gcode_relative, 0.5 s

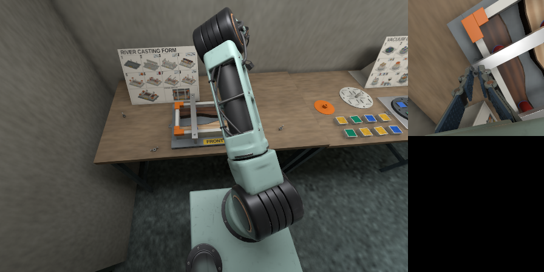R 644 -63 964, 0 1 -100, -97 24 0, 14. Base. Head -5 58. Camera -11 129 1552, 53 -5 -85, -9 -100 0

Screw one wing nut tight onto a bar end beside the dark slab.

G91 G1 X0.6 Y-0.1 Z-0.1 A-0.2 B0.3 C-62.0 S0.4
